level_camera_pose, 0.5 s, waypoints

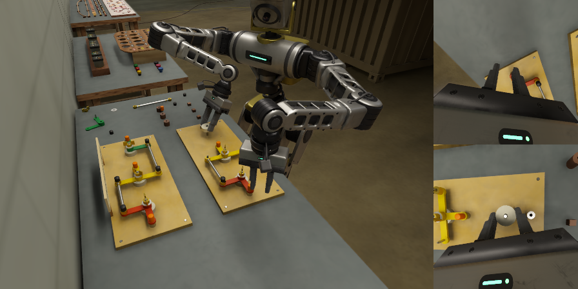R -42 581 948, -39 88 -26, -55 0 84, 39. L 108 530 563, -1 100 -1, -94 0 34, 28. Base. Camera 1496, -1 58 82, 100 1 0
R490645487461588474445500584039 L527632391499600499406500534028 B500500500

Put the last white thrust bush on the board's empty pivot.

R489652487461588474445500584030 L527633391500600500406500535028
